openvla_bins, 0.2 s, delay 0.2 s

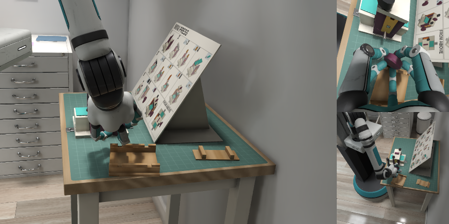R -126 34 859, -3 41 91, 90 40 -15, 39, tips 0 -28 146, 23 -8 144, 16 22 146, -17 22 146, -21 -7 143. Base. Camera 411, 7 -93 -35

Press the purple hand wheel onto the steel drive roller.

122 129 131 133 109 89 40 128 128 128 128 128 128 128 128 128 128 128 128 128 128 128 128 128 128
